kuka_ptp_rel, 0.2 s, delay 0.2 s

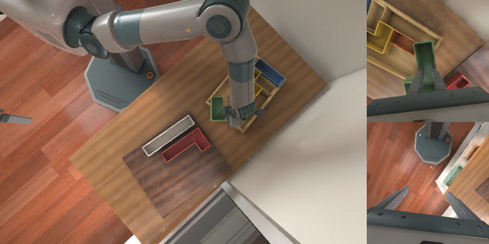R joints 96 18 -74 119 -76 103 -76, 442 -13 295, 0 0 -100, 0 100 0, 128. L joints 24 129 -91 103 -46 34 62, 88 771 117, 0 0 -100, 93 38 0, 27. Torso joints 688. Base. Camera 282 621 1128, -8 -2 -100, -40 92 1

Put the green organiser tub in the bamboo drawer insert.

L: PTP_REL {A1 -0.08, A2 -0.19, A3 -4.08, A4 -0.50, A5 5.66, A6 -2.19, A7 6.40}
L: GRIP(30.1)
